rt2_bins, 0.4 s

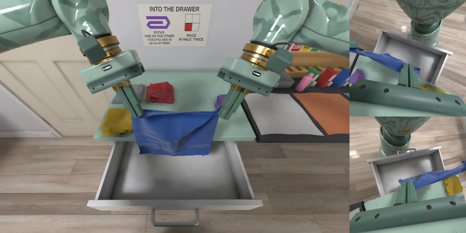R 451 -126 949, -33 33 -88, 6 94 33, 2. L 445 91 965, -33 -34 -88, -19 94 -29, 2. Base. Head 0 49. Camera 227 0 1193, 66 0 -75, 0 -100 0

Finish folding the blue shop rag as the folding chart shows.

0 157 128 125 128 128 128 250 158 128 126 128 128 128 255 128 128 128 128 128
